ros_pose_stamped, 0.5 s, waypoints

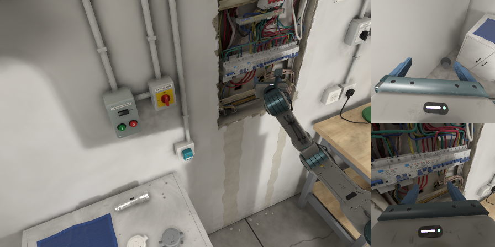R 509 -710 474, 32 -93 -18, -95 -32 0, 74. L 504 706 521, 76 12 -64, -6 -97 -25, 110. Camera 414 234 1103, 33 -65 -68, -92 -38 -9
right_pose: {position: {x: 0.5091, y: -0.7099, z: 0.4743}, orientation: {x: 0.624, y: -0.446, z: 0.522, w: 0.373}}
right_gripper: {position: 0.0740}
left_pose: {position: {x: 0.5043, y: 0.7061, z: 0.5212}, orientation: {x: -0.902, y: 0.081, z: -0.411, w: 0.101}}
left_gripper: {position: 0.1100}

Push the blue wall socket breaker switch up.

right_pose: {position: {x: 0.4882, y: -0.7713, z: 0.4683}, orientation: {x: 0.626, y: -0.443, z: 0.524, w: 0.371}}
left_pose: {position: {x: 0.5025, y: 0.7054, z: 0.5222}, orientation: {x: -0.902, y: 0.081, z: -0.411, w: 0.101}}
